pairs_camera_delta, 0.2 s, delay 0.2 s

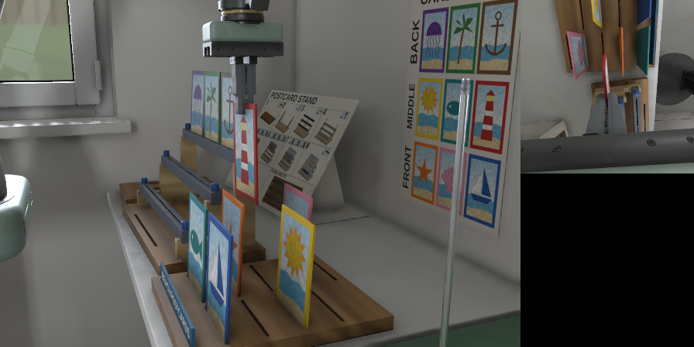R -24 -102 762, 1 98 18, -93 8 -36, 2. Base. Camera 348, 0 -98 -22

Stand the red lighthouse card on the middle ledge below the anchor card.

position x=-42 y=-55 z=+60 rotation rx=-1.8 ry=-0.8 rz=-0.4 grip=-2 | base forward=+0 left=+0 turn_left=+0.0
